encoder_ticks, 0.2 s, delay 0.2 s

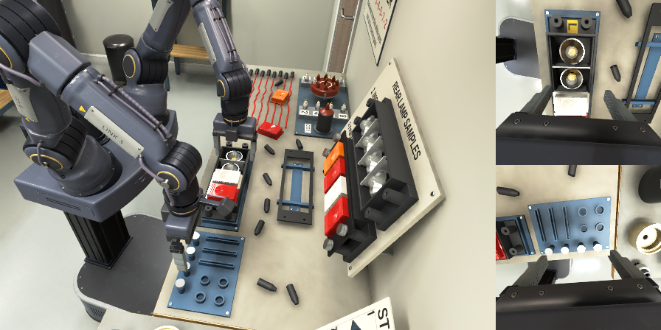R joints -11 23 -21 106 -15 50 -9, 431 -283 133, 0 0 -100, 16 -99 0, 110. L joints -26 36 -1 107 -24 48 -41, 413 57 110, 0 0 -100, 99 11 0, 92. Torso joints 524. Base. Camera 681 -679 773, -22 71 -67, 95 31 2
1927,2306,1804,3255,1878,2618,1945,110,1753,2456,2032,3268,1778,2592,1576,92,524,0,0,2048

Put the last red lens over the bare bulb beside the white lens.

1926,2306,1804,3255,1878,2618,1946,110,1901,2381,2028,3302,1756,2587,1374,92,524,0,0,2048
